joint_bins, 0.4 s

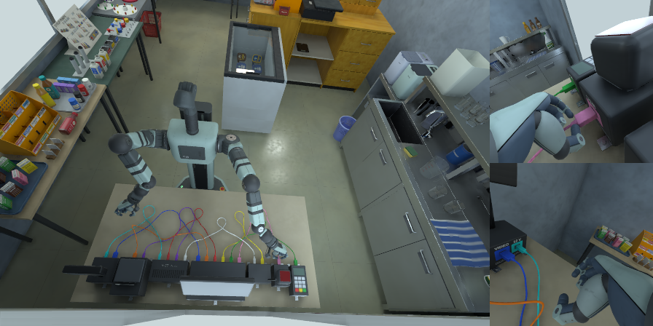R joints 141 12 21 128 61 5 98, 459 -310 131, 42 1 -91, 0 -100 -1, 21, tips 14 16 90, 14 64 91, 5 36 63, -8 33 56. L joints 105 22 0 57 33 -7 63, 630 526 37, 44 2 -90, 6 -100 0, 6, tips 14 -27 90, 15 -54 92, 5 -36 60, -8 -34 54. Torso joints 691. Base. Camera 870 182 1336, -55 9 -83, -1 99 12

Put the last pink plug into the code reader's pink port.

125 125 129 123 129 124 130 50 128 132 128 128 124 128 128 128 128 128 128 128 131 128 128 131 129 129 128 31 128 129 128 128 130 128 129 128 130 128 128 128 128 128 128 128
